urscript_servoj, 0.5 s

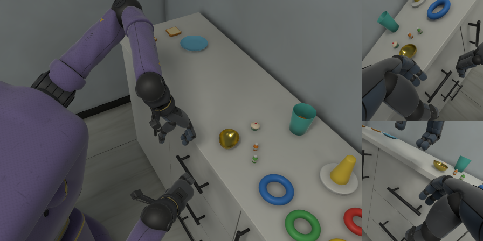R joints 97 6 -92 85 -98 33 -158, 525 174 194, -20 36 -91, 47 85 23, 57, tips 17 4 105, 26 76 106, 7 76 106. L joints -23 124 52 129 91 -81 97, 488 273 304, -22 -13 -97, -83 -49 26, 50, tips 17 -7 106, 26 -73 107, 7 -73 107. Torso joints 137. Camera 681 -285 1026, -20 65 -74, 96 29 -1
servoj([1.6978, 0.1007, -1.5981, 1.4831, -1.7162, 0.5685, -2.7550]) # right
rq_move(79) # right
set_thumb([0.017, 0.004, 0.105]) # right
set_index([0.026, 0.076, 0.106]) # right
set_middle([0.007, 0.076, 0.106]) # right
servoj([-0.3990, 2.1620, 0.9154, 2.2558, 1.5892, -1.4099, 1.6859]) # left
rq_move(99) # left
set_thumb([0.017, -0.007, 0.106]) # left
set_index([0.026, -0.073, 0.107]) # left
set_middle([0.007, -0.073, 0.107]) # left
set_torso([0.137])

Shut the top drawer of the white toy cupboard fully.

halt
